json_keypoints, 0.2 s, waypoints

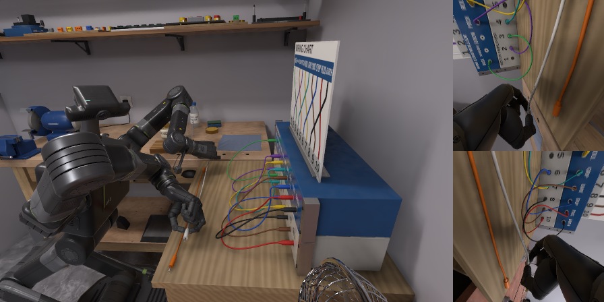R 445 -211 48, 7 -81 -59, 99 10 -2, 1, tips 18 35 107, 18 57 109, 7 46 62, -10 43 56, -22 42 50. L 444 270 48, 6 81 -59, -99 10 3, 1, tips 17 -35 106, 19 -57 108, 7 -45 62, -10 -43 56, -22 -42 51. Base. Camera 612 -694 513, -9 91 -41, 100 8 -4
{"right": {"points": [436.9, -114.0, 118.7, 434.8, -212.1, 48.7, 456.1, -209.8, 48.2], "thumb": [17.7, 34.7, 107.0], "index": [18.3, 56.6, 108.8], "middle": [6.8, 45.6, 62.0], "ring": [-9.8, 42.9, 55.6], "little": [-22.3, 42.1, 50.5]}, "left": {"points": [435.8, 172.8, 118.1, 433.0, 270.8, 48.1, 454.1, 268.7, 47.4], "thumb": [17.3, -35.0, 106.2], "index": [18.6, -57.3, 108.0], "middle": [6.7, -45.4, 61.9], "ring": [-10.0, -42.6, 55.6], "little": [-22.1, -41.8, 50.5]}, "base": [0.0, 0.0, 0.000]}

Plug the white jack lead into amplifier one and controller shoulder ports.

{"right": {"points": [437.8, -107.6, 158.9, 446.0, -206.2, 90.2, 465.3, -201.3, 88.5], "thumb": [18.7, 43.1, 102.0], "index": [20.3, 46.9, 102.9], "middle": [6.8, 44.9, 62.7], "ring": [-9.9, 42.4, 56.2], "little": [-21.8, 42.2, 51.0]}, "left": {"points": [437.6, 169.0, 158.7, 444.9, 267.7, 90.1, 464.4, 262.9, 88.3], "thumb": [18.4, -41.3, 102.4], "index": [20.3, -48.9, 103.6], "middle": [6.7, -45.7, 61.4], "ring": [-10.7, -42.9, 55.8], "little": [-21.7, -41.9, 50.0]}, "base": [0.1, 0.0, 0.000]}
